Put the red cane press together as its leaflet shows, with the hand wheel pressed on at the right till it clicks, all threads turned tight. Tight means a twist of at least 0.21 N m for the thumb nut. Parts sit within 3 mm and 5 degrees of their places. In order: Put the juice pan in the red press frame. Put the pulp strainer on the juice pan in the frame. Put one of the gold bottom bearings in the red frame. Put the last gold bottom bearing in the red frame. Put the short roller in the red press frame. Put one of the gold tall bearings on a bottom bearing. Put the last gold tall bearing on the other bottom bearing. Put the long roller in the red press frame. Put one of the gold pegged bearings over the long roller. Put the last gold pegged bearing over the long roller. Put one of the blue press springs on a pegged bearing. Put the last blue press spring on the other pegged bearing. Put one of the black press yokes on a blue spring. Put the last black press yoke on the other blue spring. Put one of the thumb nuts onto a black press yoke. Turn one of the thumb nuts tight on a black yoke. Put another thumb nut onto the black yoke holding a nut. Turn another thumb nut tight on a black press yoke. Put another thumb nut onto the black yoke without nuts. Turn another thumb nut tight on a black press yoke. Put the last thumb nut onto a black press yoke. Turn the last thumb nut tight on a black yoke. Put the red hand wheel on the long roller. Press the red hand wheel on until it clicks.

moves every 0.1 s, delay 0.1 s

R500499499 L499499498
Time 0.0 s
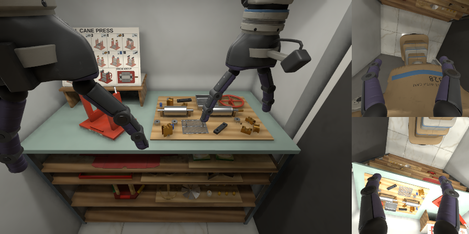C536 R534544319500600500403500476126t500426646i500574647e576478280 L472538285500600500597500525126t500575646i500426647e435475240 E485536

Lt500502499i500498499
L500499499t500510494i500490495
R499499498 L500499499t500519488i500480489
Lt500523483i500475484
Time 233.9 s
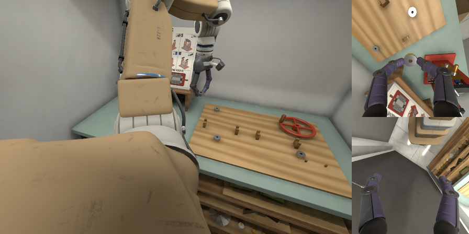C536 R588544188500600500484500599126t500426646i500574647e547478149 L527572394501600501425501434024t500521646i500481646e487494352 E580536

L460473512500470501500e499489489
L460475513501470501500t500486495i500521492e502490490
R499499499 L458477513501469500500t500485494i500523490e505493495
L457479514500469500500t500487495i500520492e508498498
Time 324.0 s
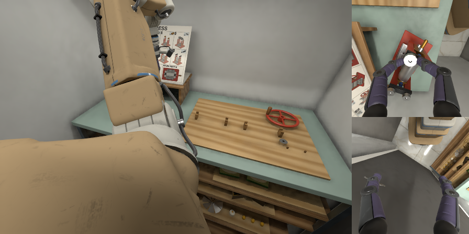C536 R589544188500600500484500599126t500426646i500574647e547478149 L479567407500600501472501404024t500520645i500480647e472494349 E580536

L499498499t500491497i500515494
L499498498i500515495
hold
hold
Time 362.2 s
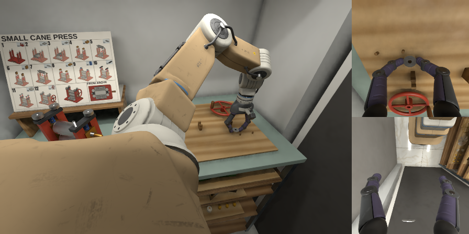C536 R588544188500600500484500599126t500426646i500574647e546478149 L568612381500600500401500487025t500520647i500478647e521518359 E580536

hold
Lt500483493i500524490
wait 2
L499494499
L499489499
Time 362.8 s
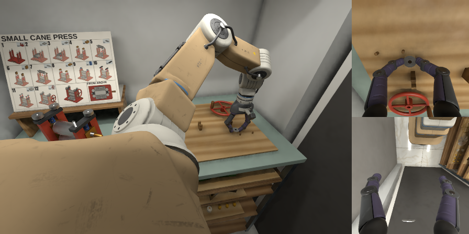C536 R588544188500600500484500599126t500426646i500574647e546478149 L568612381500600500401500487022t500519646i500480646e521518359 E580536

L499480498
L499471498
L497459501500499500500
L494451505500496500500
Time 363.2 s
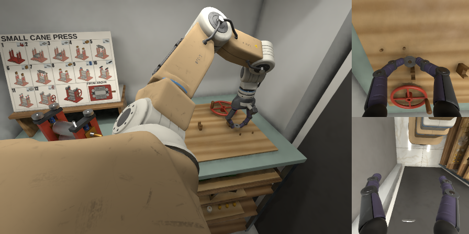C536 R588544188500600500484500599126t500426646i500574647e546478149 L568605381500600500401500487022t500519646i500480646e520514358 E580536

L490449513501491500500
L485453521500486501500
L482456525500484501500
L481458526500484500500e514490485
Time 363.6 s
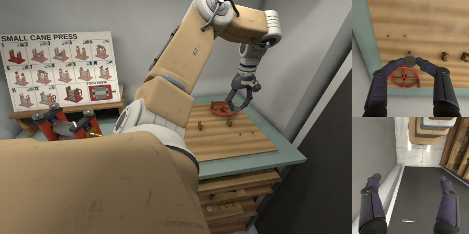C536 R588544188500600500484500599126t500426646i500574647e546478149 L564584387501600500403501474022t500518646i500480646e519505354 E580536

L479458526500484500500e517494485
L476456526501484500500
L473459523501485500500
L466462520501484501500
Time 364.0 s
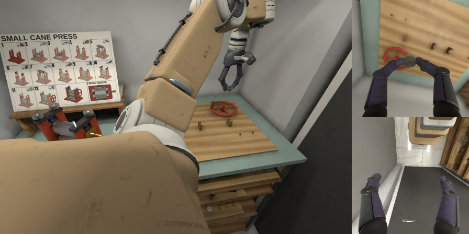C536 R588544188500600500484500599126t500426646i500574647e546478149 L557568397501600499411501454022t500518646i500480646e523502348 E580536

L459470513501484501500
L452477506501484500500
L448486498500484500500
L447494492500484501500e460477498
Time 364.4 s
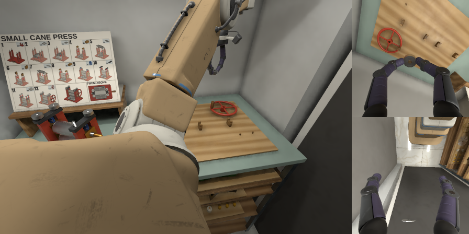C536 R588544188500600500484500599126t500426646i500574647e546478149 L541554405502600501424502435022t500518646i500480646e519498348 E580536

L450499490500485501500e452477497
L457501489500488501500e456483496
L469504491500491502500e469490496
L479507494500493502500e478495497
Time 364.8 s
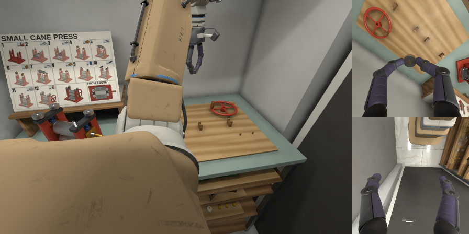C536 R588544188500600500484500599126t500426646i500574647e547478149 L518552403502600501442503418022t500518646i500480646e499489347 E580536

L489505497
hold
L499499498500500500500
hold
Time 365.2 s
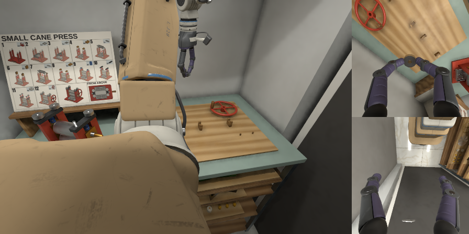C536 R589544188500600500484500599126t500426646i500574647e547478149 L513554402501600502448502415022t500518646i500480646e492488346 E580536

L499498498
hold
B501498506
B503494516
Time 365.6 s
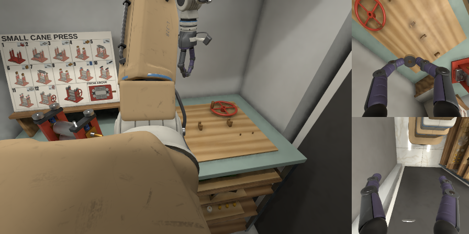C536 R588544188500600500484500599126t500426646i500574647e547478149 L513554402501600501448502415022t500518646i500480646e492488346 E580536

B506490527
B509486537
B511481548
B513478557
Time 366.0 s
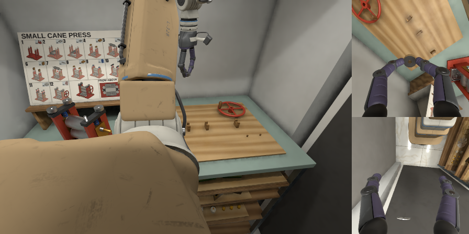C537 R589544188500600500484500599126t500426646i500574647e549478149 L513554401501600501448502415022t500518646i500480646e491488345 E580536

B515476564
B517473572
B517473574
B518471578
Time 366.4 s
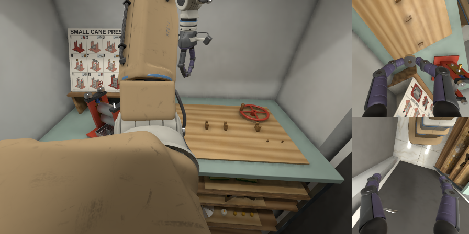C536 R589544188500600500484500599126t500426646i500574647e547478149 L513554401501600501448502415022t500518646i500480646e492488346 E580536

B518470579
B518471577
B518472574
B517473571
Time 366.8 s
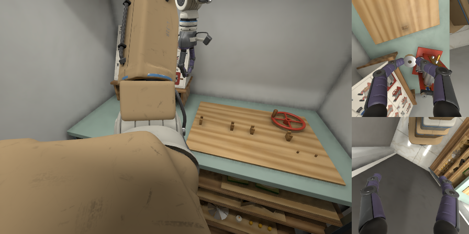C536 R588544188500600500484500599126t500426646i500574647e547478150 L513554402501600501448502415022t500518646i500480646e492488347 E580536

B515477563
B513479557
B511482548
B508485539
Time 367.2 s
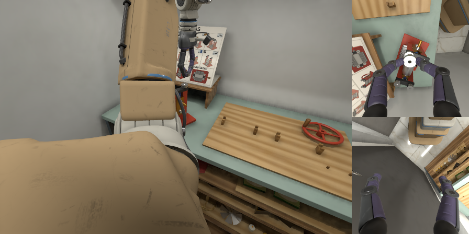C536 R588544189500600500484500599126t500426646i500574647e547478150 L513555402501600501448502415022t500518646i500480646e492488347 E580536

B506489528
B504494515
hold
hold
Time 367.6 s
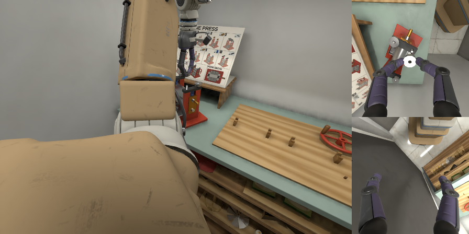C536 R588544188500600500484500599126t500426646i500574647e547478150 L513554402501600502448502415022t500518646i500480646e492488347 E580536

hold
hold
hold
hold
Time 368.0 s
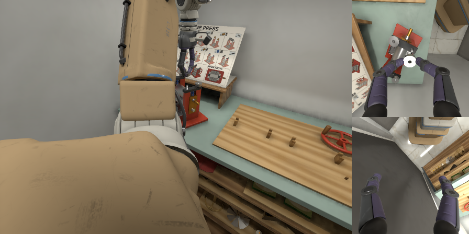C536 R588544188500600500484500599126t500426646i500574647e547478149 L513555402501600501448502415022t500518646i500480646e492488346 E580536

Lt500484494i500525489
hold
hold
L500500495
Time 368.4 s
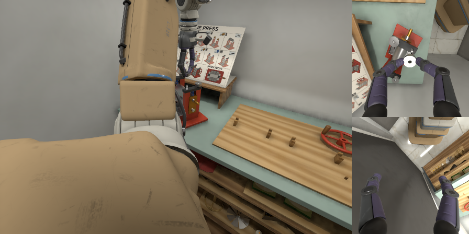C536 R588544188500600500484500599126t500426646i500574647e547478149 L513554402501600501448502415022t500519646i500480646e492488346 E580536

L501501492
L501500493
hold
hold
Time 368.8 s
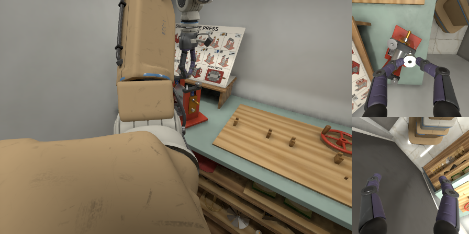C536 R588544188500600500484500599126t500426646i500574647e547478149 L514555400501600502448502415022t500519646i500480646e490487346 E580536

hold
L498504499
L498510499499500499500
L498511499
L499508499
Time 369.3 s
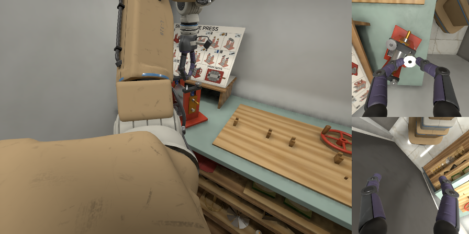C536 R588544188500600500484500599126t500426646i500574647e547478149 L513557400501600501448501415022t500519646i500480646e488489347 E580536

L499505499
L499504498
L499503498
L499501499
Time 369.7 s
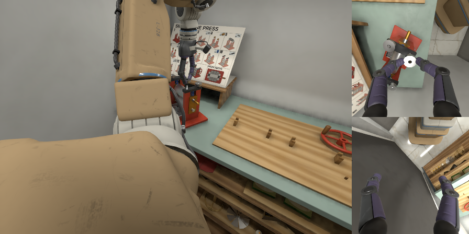C536 R588544188500600500484500599126t500426646i500574647e547478149 L513561400502600500448501415022t500519646i500480646e486490349 E580536

hold
hold
hold
L499499498
L500500498
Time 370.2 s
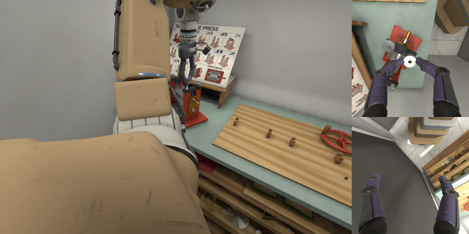C536 R588544188500600500484500599126t500426646i500574647e547478149 L513562400502600500448501415022t500519646i500480646e486491349 E580536

L500500498
L499501498
L499501498
L499501499
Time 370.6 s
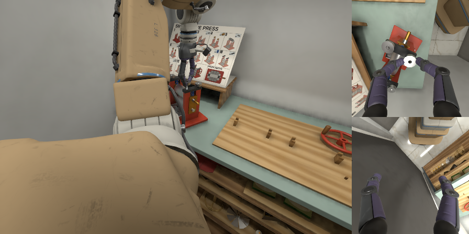C536 R588544188500600500484500599126t500426646i500574647e547478149 L513563400502600500448501415022t500519646i500480646e485491349 E580536

L499501499
L499501499
L499501498
L499502498
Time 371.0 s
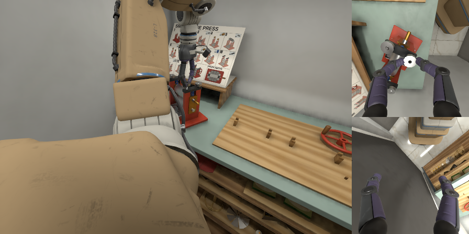C536 R588544188500600500484500599126t500426646i500574647e547478149 L513564400502600500448501415022t500519646i500480646e484491350 E580536

L499502499
L499502499
L499503498
L499503498
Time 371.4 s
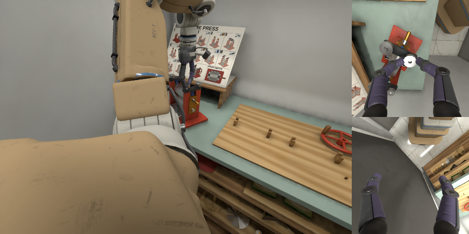C536 R588544188500600500484500599126t500426646i500574647e547478149 L513566400502600500448501415022t500519646i500480646e484492351 E580536

L499502499
hold
L499498498
hold
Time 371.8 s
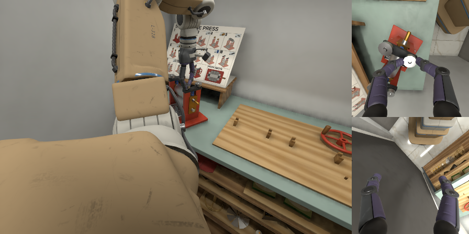C536 R588544188500600500484500599126t500426646i500574647e547478149 L513567400502600501448501415022t500518646i500480646e483493351 E580536

hold
hold
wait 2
L499498499500518500500t500486495i500523491
L499498499500537500500t500487495i500521491
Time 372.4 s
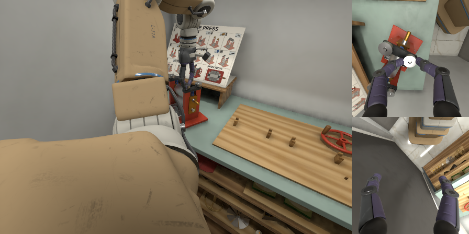C536 R588544188500600500484500599126t500426646i500574647e547478149 L513567400502600501448501415022t500518646i500480646e483493351 E580536

L499499499501548500500t500488496i500520492
L499499499501554500500i500519493
L499498499500556500500t500488496
L499499499500556501500t500489496i500518493e508498499
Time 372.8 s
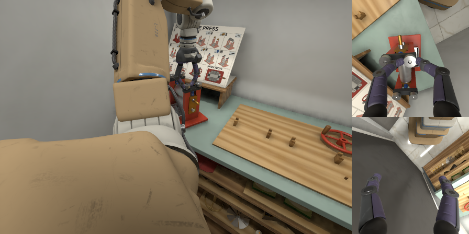C536 R588544188500600500484500599126t500426646i500574647e547478149 L513567400502600500406501465022t500519646i500480646e485490349 E580536

L499499499500555500500
L499498499500555500500e506500500
L499498499500555500500e505501501
L500499499500555500500e505501501
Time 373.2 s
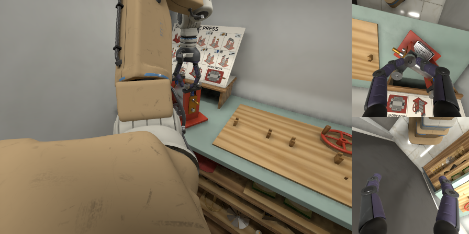C536 R588544188500600500484500599126t500426646i500574647e547478149 L513567400501600498407501537022t500519646i500480646e488489348 E580536

L500499499500556500500e505500501
L500498499500556500500e504501501
L500499499500555500500e502501501
L500499499500556500500e502501501
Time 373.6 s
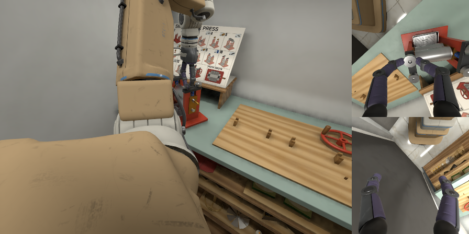C536 R588544188500600500484500599126t500426646i500574647e547478149 L514567400499600498474501597022t500519646i500480646e489489348 E580536

L500498499500555500500e502502501
L500499498500555500500e500502501
L500499498500554500500e499501501
L500498498500555500500e498501501
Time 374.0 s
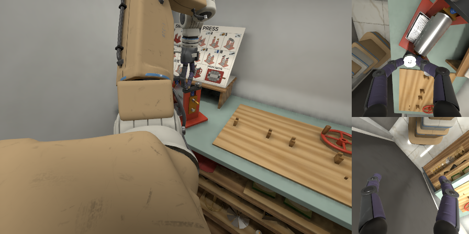C536 R588544188500600500484500599126t500426646i500574647e547478149 L514567400498600500555502583022t500519646i500480646e489489348 E580536

L499498498500556500500e498501501
L499499498500555500500e498502501
L499499498500556500500e497502502
L499498498500554500500t500492497i500513495
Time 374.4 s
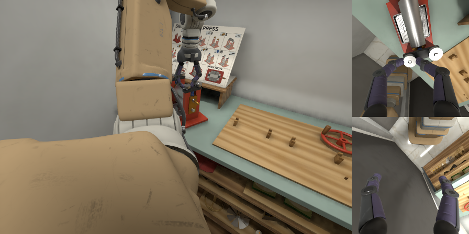C536 R588544188500600500484500599126t500426646i500574647e547478149 L514567400498600501599502515022t500519646i500480646e487489348 E580536

L499499498500548500500t500497499i500505499
L499499498500535500500t500501500i500499500e502498498
L499498498500503500500t500503500i500497500
L499499499500471500500t500505500i500496500
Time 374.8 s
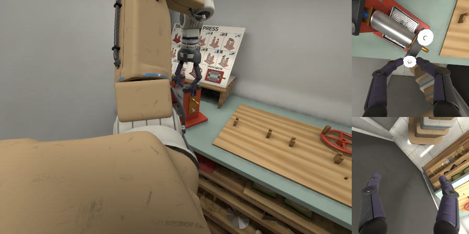C536 R588544188500600500484500599126t500426646i500574647e547478149 L514567400499600502586502448024t500519646i500478646e487488347 E580536

L499499500500452499500t500508500i500495500
L499498500500445499500t500505500
L499498499500443500500i500499500
L499498499500442500500e503505505
